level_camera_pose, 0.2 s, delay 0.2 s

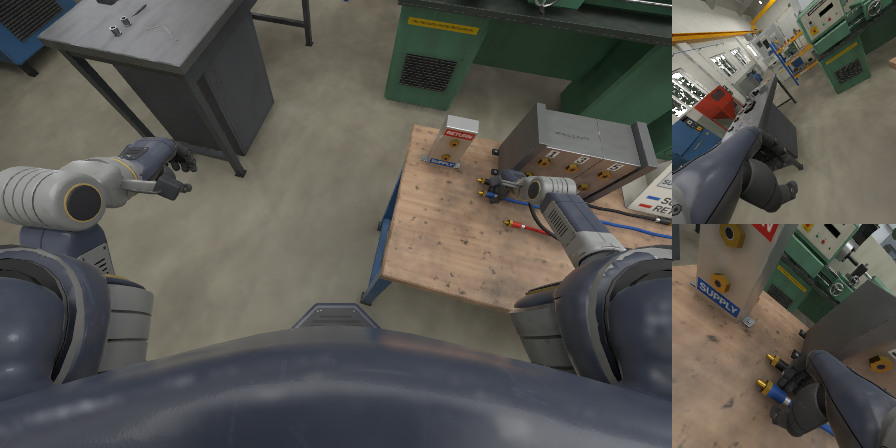R 504 702 416, 0 100 0, 28 0 96, 27, tips 15 26 124, 21 68 125, 4 68 125, -13 68 121, -28 69 109. L -298 424 293, 1 98 21, 0 21 -98, 25, tips 15 -27 124, 21 -67 125, 5 -67 125, -12 -68 121, -27 -70 109. Base. Head 0 66. Camera 1576, 0 91 41, 100 0 0
R626675354500600500528500596027t500500500i500500500m500500500r500500500l500500500 L425606323501598521500521402025t500500500i500500500m500500500r500500500l500500500 B500500500 E500500

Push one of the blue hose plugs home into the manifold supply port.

R626676354500600500527500596019t501504500i500496500m500496500r500496500l500494500 L426606323500598520500520402026l500501501
